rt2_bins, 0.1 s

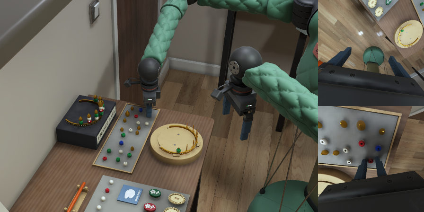R 727 -265 825, 0 0 -100, -23 -97 0, 25. L 608 205 1121, 0 0 -100, 0 -100 0, 110. Base. Camera 1145 1067 1948, -26 -74 -62, -95 31 3

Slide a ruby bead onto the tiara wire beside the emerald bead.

0 128 128 128 128 128 128 197 128 128 128 128 128 128 0 128 128 128
